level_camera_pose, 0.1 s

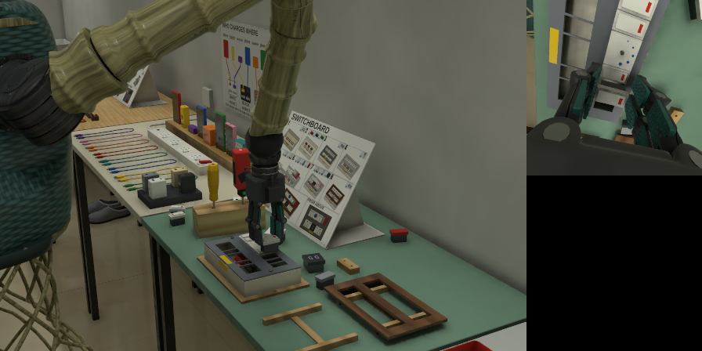R -5 684 1580, 0 100 0, 89 0 45, 44. Base. Camera 789, -1 32 95, 100 2 0
R499671645500600500589500545044 B500500500

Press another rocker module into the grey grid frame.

R499671645500600500589500545034
